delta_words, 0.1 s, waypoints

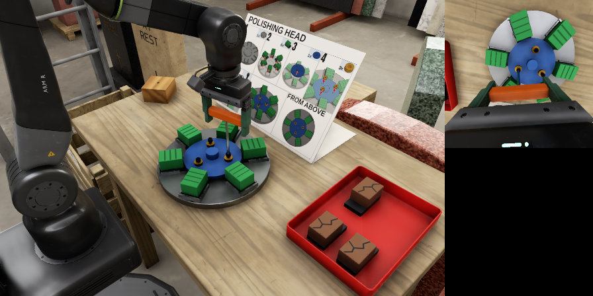R -19 478 670, -2 100 -1, -81 -1 59, 95. Base. Camera 631, -4 64 77, 100 6 0

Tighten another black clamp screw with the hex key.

R down 1 cw 30 close 10 B501500500
